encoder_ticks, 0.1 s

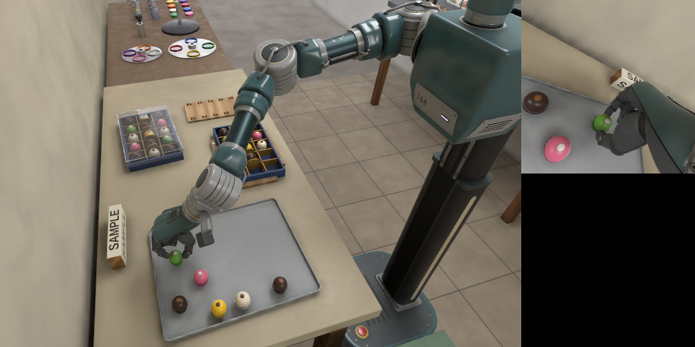R joints 81 6 -106 59 -130 62 -94, 701 40 896, 2 0 -100, 97 -26 2, 14, tips 15 27 124, 16 68 125, 7 44 69, -10 40 61, -21 40 55. Torso joints 751. Base. Camera 653 523 1559, -22 -70 -68, -96 29 0
2971,2115,844,2722,567,2757,981,14,15,27,124,16,68,125,7,44,69,-10,40,61,-21,40,55,751,0,0,2048

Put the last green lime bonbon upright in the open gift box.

3019,2163,856,2818,585,2813,998,0,16,32,122,16,62,124,7,44,67,-10,40,60,-21,40,54,751,0,0,2048
